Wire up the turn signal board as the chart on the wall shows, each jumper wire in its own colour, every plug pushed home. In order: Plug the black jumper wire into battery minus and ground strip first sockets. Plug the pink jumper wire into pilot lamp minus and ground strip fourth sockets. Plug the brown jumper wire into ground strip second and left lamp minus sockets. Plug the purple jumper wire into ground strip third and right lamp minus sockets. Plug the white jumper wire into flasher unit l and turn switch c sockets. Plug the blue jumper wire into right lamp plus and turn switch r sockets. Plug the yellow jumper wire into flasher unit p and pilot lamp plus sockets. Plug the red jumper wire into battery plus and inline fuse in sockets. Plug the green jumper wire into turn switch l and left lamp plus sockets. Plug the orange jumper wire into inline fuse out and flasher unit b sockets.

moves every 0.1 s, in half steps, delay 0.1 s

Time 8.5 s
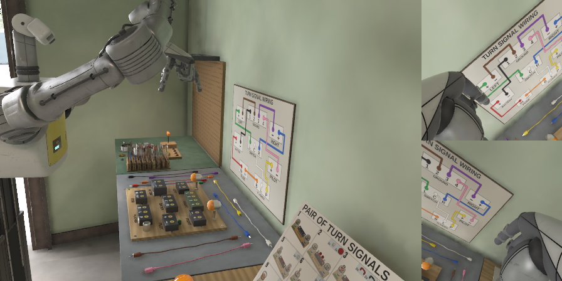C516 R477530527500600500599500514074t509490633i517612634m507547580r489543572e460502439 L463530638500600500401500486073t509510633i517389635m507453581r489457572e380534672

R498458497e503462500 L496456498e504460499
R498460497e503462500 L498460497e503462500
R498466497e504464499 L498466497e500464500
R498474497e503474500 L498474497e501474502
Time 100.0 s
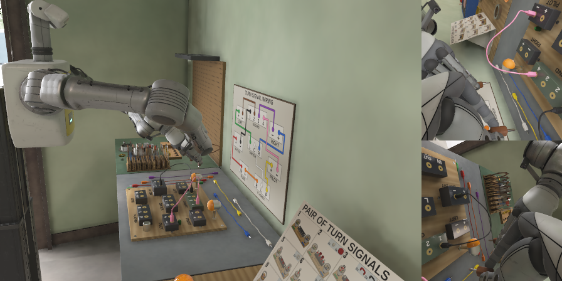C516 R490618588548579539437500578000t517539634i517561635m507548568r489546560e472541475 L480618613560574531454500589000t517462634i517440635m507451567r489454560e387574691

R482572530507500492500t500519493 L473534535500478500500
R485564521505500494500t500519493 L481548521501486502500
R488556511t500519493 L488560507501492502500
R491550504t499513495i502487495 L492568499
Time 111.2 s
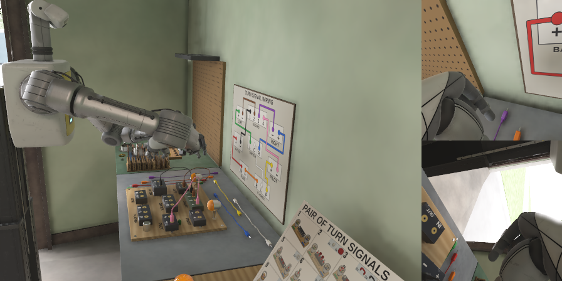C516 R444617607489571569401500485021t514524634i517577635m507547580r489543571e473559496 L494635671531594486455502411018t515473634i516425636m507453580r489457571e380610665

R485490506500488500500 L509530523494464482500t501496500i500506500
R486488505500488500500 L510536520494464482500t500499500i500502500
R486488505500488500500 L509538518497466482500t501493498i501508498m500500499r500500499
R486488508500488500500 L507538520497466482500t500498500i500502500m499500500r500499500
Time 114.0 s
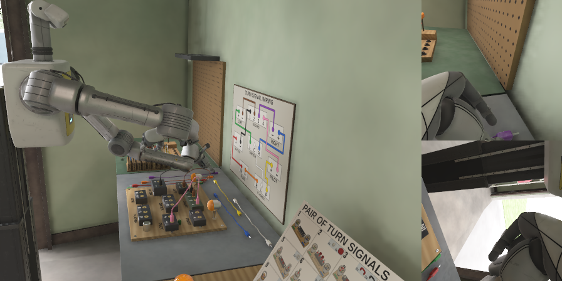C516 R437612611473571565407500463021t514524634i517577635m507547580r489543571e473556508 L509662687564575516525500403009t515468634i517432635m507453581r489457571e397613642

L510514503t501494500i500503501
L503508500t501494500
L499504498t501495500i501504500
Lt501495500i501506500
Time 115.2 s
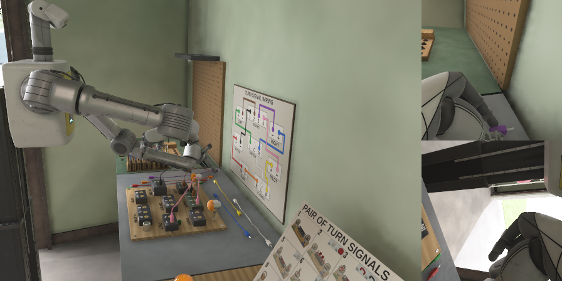C516 R437612611473571565407500463021t514524634i517577635m507547580r489543571e473556508 L510659687564576516524500403000t517461634i517437635m507453575r489456566e397613642

R497496502 L473436490500510500500t501488496i502510497m500500497r500499497e462514526
R496496505t501504500i500496500 L463438487501518502500t501486495i502512496m500500497r500499497e450518529
R496494508 L455442486501524502500t501485495i502515495m500500497r500499497e439518532
R494494509i500496500 L448448483500532503500t501484494i502517493m500500497e430518539
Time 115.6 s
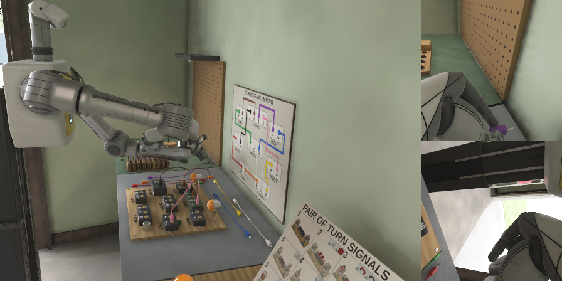C516 R436612612473570566408500462017t515527634i517574635m507547580r489543571e473556509 L503647684564576508513500401000t517460634i517437635m507453572r489455563e386617648

R495492511500498500500t499500500i500499500 L443450483500536503500t501482493i503519492m500500497r500499498e423512547
R495492511t500506499i500493499m500500499r500500499 L441452481500538503500t501482493m500499497e421504551
R495492511500498500500t500501500i499499500m500501500r500500501 L440452479501540502500t501481493i503518493r500499499e423496554
R495492511t500503500i500496500r500500501 L440454479500540503500t501481493r500499499e425488557
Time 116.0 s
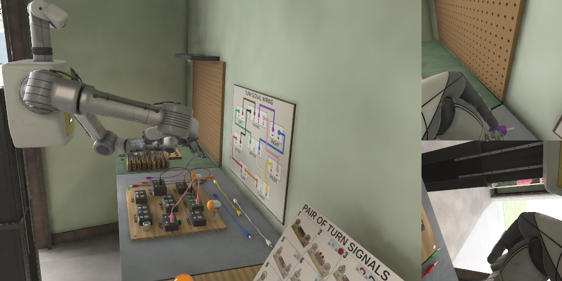C516 R436610615472571565408500461011t515531633i517570635m507547580r489543571e473556512 L491637680563577492486501401000t517460634i517438635m507452568r489454561e369618658

R495492511500498500500t500509498i501490497m500500498r500500498 L440454479500540503500t501481493e428480560
R495492511t500498501i500501500m500500501r499500500 L442452478500540503500t501481493
R495494511t499497501m500500501r500500501 L442454478500540503500t501481493
R495492511500498500500 L442454478502542503500t501481493
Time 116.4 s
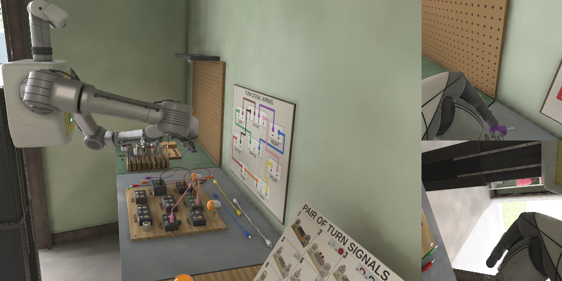C516 R435609618471571565408500460011t515531634i517569635m507547580r489543571e472555516 L479628676557579475460500408000t517460634i517438635m507451568r489454560e354614670

R495492511 L442452478502542503500t501481493
R495492511 L440452479500540503500t501481493e440436571
R496492508502498499500 L442452478500540503500t501481493
R496492508 L442452478501540502500t501481493
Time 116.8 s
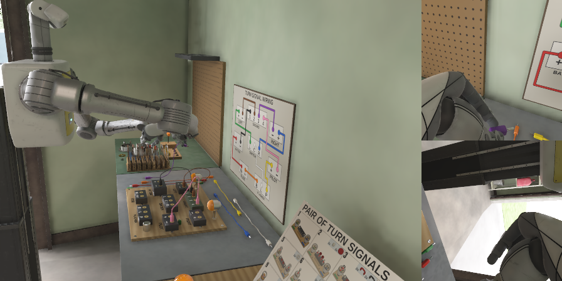C516 R434608621470571564409500458013t515530634i517571635m507547580r489543572e472555519 L466619671546580462436501424000t517460634i517438635m507451568r489454560e341602684

R495492511 L443452477501540502500t501481493
R495492511500498500500 L442452478502540503500t501481493
R495492511 L442452478502540503500t501481493
R495492511 L442452478501540502500t501481493
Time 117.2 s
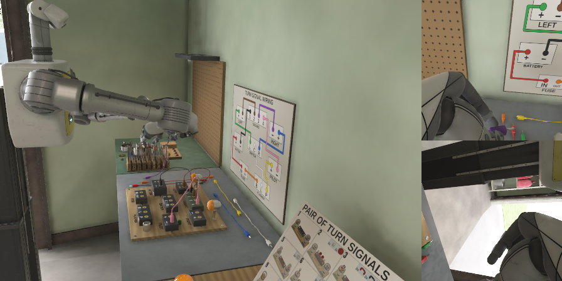C516 R434607624469571564410500457013t515530634i517571635m507547580r489543572e471554522 L454610666533582453417501445000t517460634i517438635m507451568r489454560e330585695

R494492509 L443452477500540503500t501481493
R494490509500498500500 L443450477501540502500t501481493
R495490511 L445450479501540502500t501481493
R495492511 L445452479501540502500t501482493
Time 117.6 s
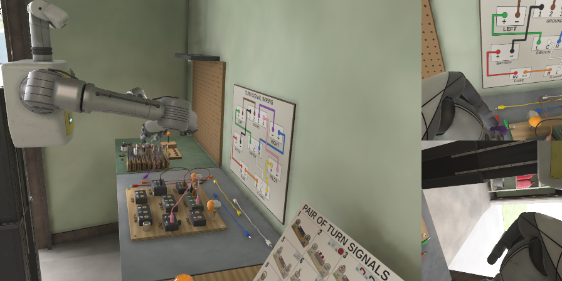C516 R433605626469571563410500456013t515530634i517571635m507547580r489543572e471553525 L442600662517583447405501470000t517460634i517438635m507451568r489454560e322561703

R497492510502498499500 L445452479501540502500t501481493
R497492510 L446448477503540500500t501481493
R495492511500498500500e495500514 L449444478503540500500t501482493e494396502
R494492512e493496525 L455436479503540500500t501482493
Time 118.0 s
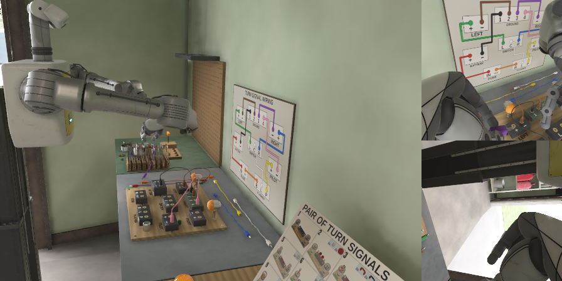C516 R433604629468570563411500455013t515530634i517571635m507547580r489543572e470553528 L430590657502584446400501498000t517460634i517438635m507451568r489454560e318535705

R494492512500498500500e492498523 L461426481501540502500t501482493
R495490514 L468412486501540502500t501482493
R493492515500498500500 L476402488502540499500t501482493
R495488516 L482392489502540499500t501482493
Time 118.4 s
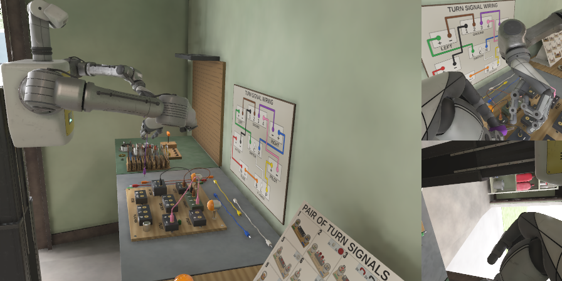C516 R432602633467571563411500454013t515530634i517571635m507547580r489543572e469552532 L423574654487585449403500526000t517460634i517438635m507451568r489454560e319532705

R495488516502498499500 L485388489503540500500t501482493
R493490515 L487390489501540502500t501482493
R495490514500498500500 L487398489500540500500t501482493
R495490514500498500500 L487410489502540499500t501482493
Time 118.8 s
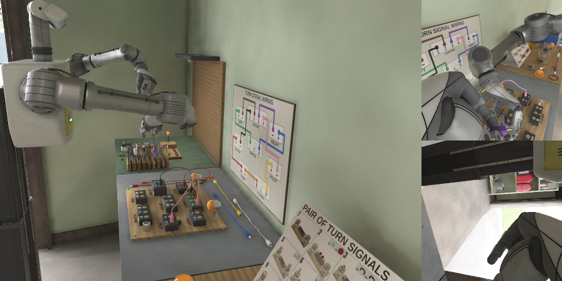C516 R431601636466571562412500452013t515530634i517571635m507547580r489543572e467551536 L419553653474586457415500552000t517460634i517438635m507451568r489454560e328527707

R493490515500498500500 L487424489502538499500t501482493
R495490514500498500500 L487438489502538499500t501482493
R494490512 L486450488502540499500t501482493
R494492512502498499500 L486456488502540499500t501482493
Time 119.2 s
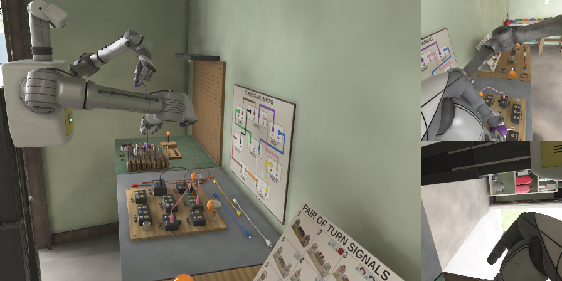C516 R430599640465571562413499451013t515530634i517571635m507547580r489543572e466550540 L416541652464587467432500574000t517460634i517438635m507451568r489454560e341530708

R495492511 L486460488500536500500t501482493
R496492508500498500500 L489466488500532500500t501482493
R495492506 L490474490500526500500t501485495i503515494
R495494504 L491480492502520499500t500491497i502509497m500500499
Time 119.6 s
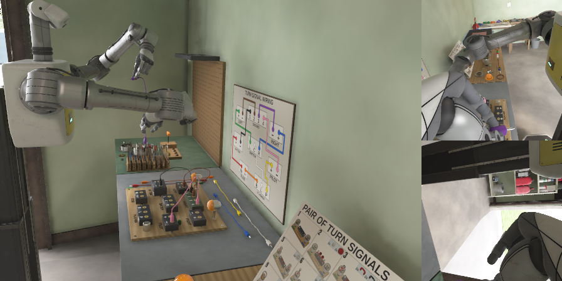C516 R430598643464571561414500450013t515530634i517571635m507547580r489543572e464549543 L414534650458588477451500587000t517460634i517438635m507451568r489454560e353532708

R497496502 L492486493500512500500t499493498i501507498
L494492495500506500500t500493498
L496496495t500492498
Lt500492497i501508497
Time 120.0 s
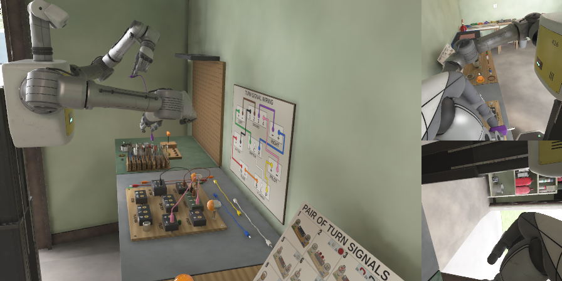C516 R429597643464571561413500450013t515530634i517571635m507547580r489543572e464549544 L413532650457588480457500590000t517461634i517437635m507451567r489454560e356532708

Lt500492497
Lt500492497
Lt499492498
Lt499492498
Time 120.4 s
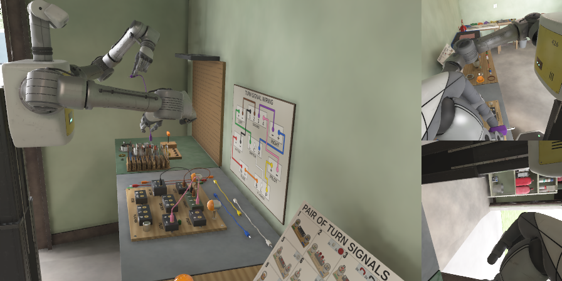C516 R429597643464571561413500450013t515530634i517571635m507547580r489543572e464549544 L413532650457588480457500590000t517461634i517437635m507451567r489454560e356532708

L498498494t499492498
Lt499492498
Lt499492498
Lt499492498
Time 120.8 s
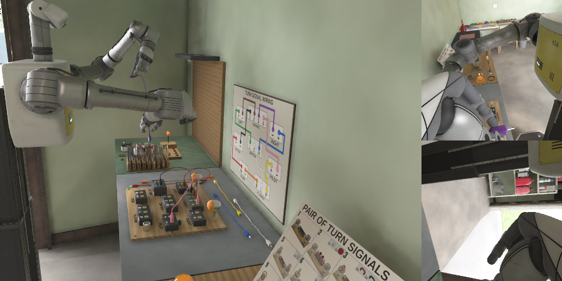C516 R429597643464571561413500450013t515530634i517571635m507547580r489543572e464549544 L413532650457588480457500590000t517461634i517437635m507451567r489454560e356532708

Lt500491497
Lt500491497
Lt499491497
Lt499492498
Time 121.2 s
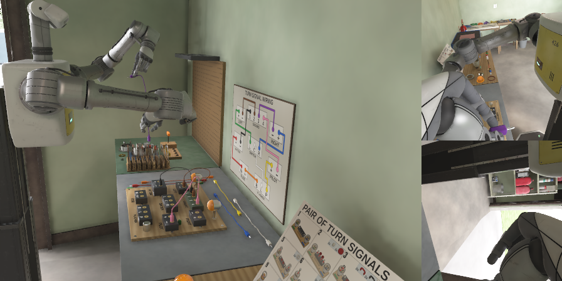C516 R429597643464571561413500450013t515530634i517571635m507547580r489543572e464549544 L413532650457588480457500590000t517461634i517437635m507451567r489454560e356532708

Lt499492498
Lt499492498
Lt499492497
Lt499492497
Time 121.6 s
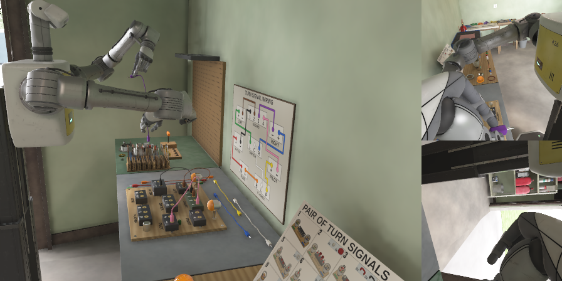C516 R429597643464571561413500450013t515530634i517571635m507547580r489543572e464549544 L413532650457588480457500590000t517461634i517437635m507451567r489454560e356532708

Lt499492497
Lt499492498
Lt499492498
Lt499492498
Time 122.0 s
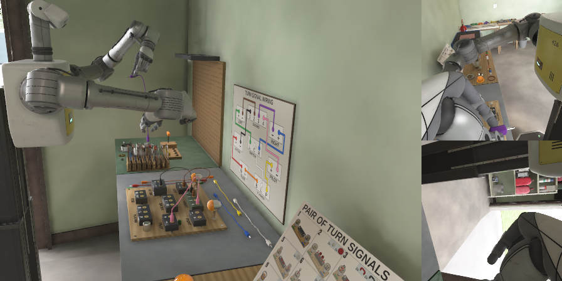C516 R429597643464571561413500450013t515530634i517571635m507547580r489543572e464549544 L413532650457588480457500590000t517461634i517437635m507451567r489454560e356532708

Lt499492497
Lt499492497
Lt499492497
Lt499492498
